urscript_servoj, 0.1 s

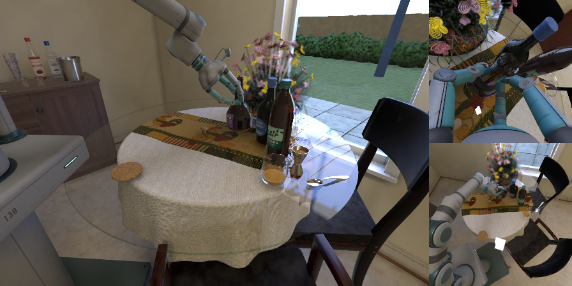R joints -49 33 14 71 124 -42 -5, 601 497 165, 73 0 -68, 2 -100 1, 22, tips 0 -47 178, 5 3 179, -8 4 178. Camera 576 -339 430, -7 87 -48, 100 7 -2
servoj([-0.8626, 0.5751, 0.2403, 1.2457, 2.1671, -0.7348, -0.0910])
rq_move(225)
set_thumb([0.000, -0.047, 0.178])
set_index([0.005, 0.003, 0.179])
set_middle([-0.008, 0.004, 0.178])

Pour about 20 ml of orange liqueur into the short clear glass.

servoj([-0.8726, 0.4780, 0.2664, 1.3567, 2.1270, -0.7799, -0.0833])
rq_move(202)
set_thumb([0.000, -0.014, 0.165])
set_index([-0.032, -0.019, 0.141])
set_middle([0.031, -0.017, 0.142])
